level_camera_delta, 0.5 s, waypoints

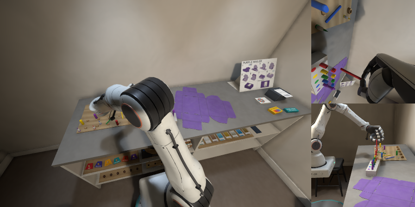R -52 492 564, 97 25 9, -9 -3 100, 0, tips 24 54 154, 26 77 156, 10 63 91, -14 60 82, -31 59 75. Base. Camera 1519, 0 69 72, 100 0 0

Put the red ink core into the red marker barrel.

R515506496501503496500t500503499i501497499m500500501r500500500l501500500 B500500500
